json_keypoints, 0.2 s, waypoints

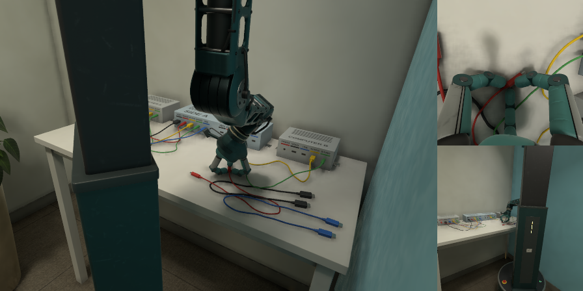R 231 227 4, 17 34 -92, 98 3 19, 18, tips 0 -17 137, 16 9 136, -15 9 137. Base. Camera -135 -453 454, 39 82 -43, 91 -40 5
{"arm": {"points": [211.2, 186.1, 115.1, 212.4, 226.9, 0.6, 250.2, 228.0, 7.9], "thumb": [0.0, -17.5, 136.6], "index": [15.6, 9.0, 135.9], "middle": [-14.9, 8.6, 136.5]}, "base": [0.0, 0.0, 0.000]}

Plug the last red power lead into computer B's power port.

{"arm": {"points": [210.2, 187.0, 111.6, 219.2, 226.3, -2.0, 242.1, 226.8, 2.4], "thumb": [0.0, -12.0, 133.6], "index": [8.1, 4.7, 132.7], "middle": [-7.6, 4.8, 132.5]}, "base": [0.3, 0.0, 0.001]}
